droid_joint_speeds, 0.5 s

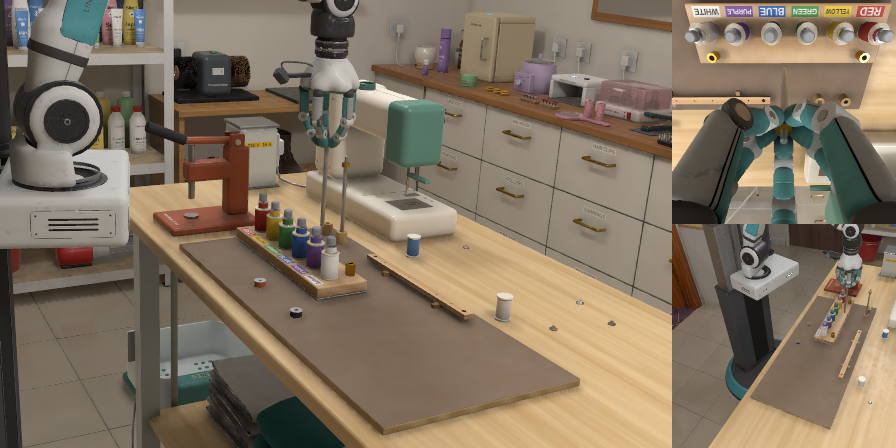R joints -16 10 108 0 62 -37, 519 138 1053, 0 1 -100, 60 80 0, 10, tips 0 -13 146, 12 -4 147, 8 11 146, -8 11 147, -12 -4 147. Torso joints 653. Camera 179 -1447 1410, 21 93 -31, 98 -21 5

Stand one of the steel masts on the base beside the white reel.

[0.47, 0.02, -0.01, 0.00, -0.01, -0.47, 1.00, 0.000, 0.000, 0.000, 0.000, 0.000, 0.000, 0.000, 0.000, 0.000, 0.000, 0.000, 0.000, 0.000, 0.000, 0.000, 0.000]
